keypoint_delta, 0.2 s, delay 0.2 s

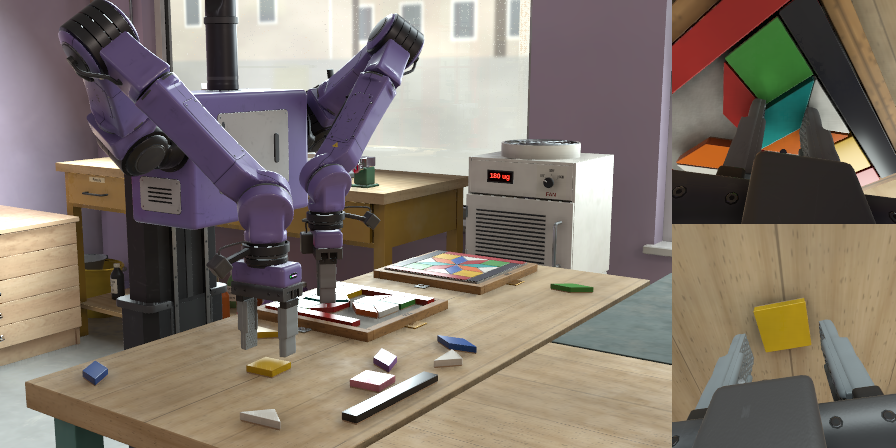R -103 402 1287, 0 100 0, 84 0 -55, 60. L -21 411 1616, 0 100 0, -13 0 99, 33. Base. Camera 445, 0 17 99, 100 1 0

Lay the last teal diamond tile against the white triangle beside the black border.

R500500500 L500500500498500515502500485 B500500500
